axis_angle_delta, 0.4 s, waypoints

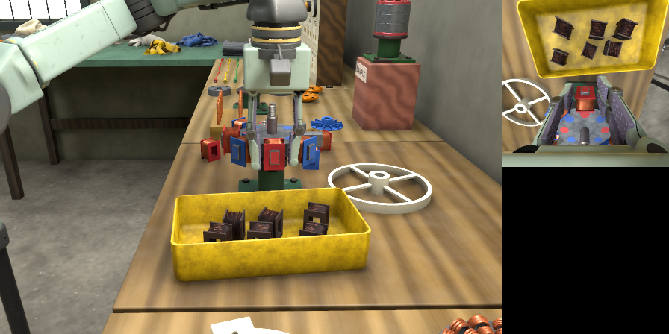R 668 45 109, 0 0 -100, -99 -14 0, 40. Base. Camera 708 -535 328, -12 92 -38, 99 12 -1

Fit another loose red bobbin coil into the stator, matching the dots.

position: 0.0 -0.1 1.7; rotation: 0.50 -0.01 -0.87 0.1; gripper: 4.1
base: 0.0 0.0 0.0
